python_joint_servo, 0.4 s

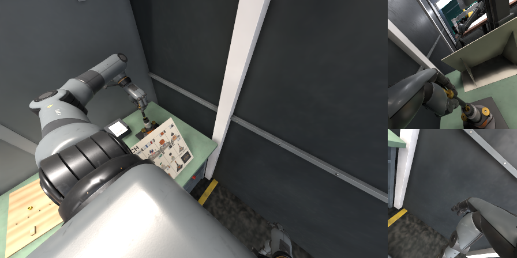R joints -48 17 -27 123 -22 -39 29, 287 -199 833, 0 1 -100, 100 0 0, 96, tips 17 -13 122, 29 106 123, 6 107 125, -18 107 121. L joints -10 80 10 64 120 -100 -100, 333 626 1046, -5 -8 -100, -28 96 -6, 1, tips 17 -37 122, 25 -60 125, 6 -50 123, -14 -43 56. Torso joints 796. Base. Head 40 52. Camera 108 49 1544, 48 40 -78, 64 -77 0
right.servo_j([-0.835, 0.291, -0.477, 2.145, -0.376, -0.676, 0.513])
right.gripper.move(0.096)
right.move_thumb(0.017, -0.013, 0.122)
right.move_index(0.029, 0.106, 0.123)
right.move_middle(0.006, 0.107, 0.125)
right.move_ring(-0.018, 0.107, 0.121)
left.servo_j([-0.166, 1.401, 0.183, 1.123, 2.093, -1.739, -1.749])
left.gripper.move(0.001)
left.move_thumb(0.017, -0.037, 0.122)
left.move_index(0.025, -0.060, 0.125)
left.move_middle(0.006, -0.050, 0.123)
left.move_ring(-0.014, -0.043, 0.056)
torso.move(0.796)
base.move(0.000, 0.000, 0.000)
head.move(0.698, 0.900)

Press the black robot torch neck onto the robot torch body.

right.move_index(0.029, 0.106, 0.124)
left.servo_j([-0.212, 1.390, 0.211, 1.149, 2.091, -1.701, -1.775])
left.gripper.move(0.000)
left.move_thumb(0.020, -0.058, 0.114)
left.move_index(0.023, -0.037, 0.114)
left.move_middle(0.006, -0.052, 0.125)
left.move_ring(-0.013, -0.043, 0.056)
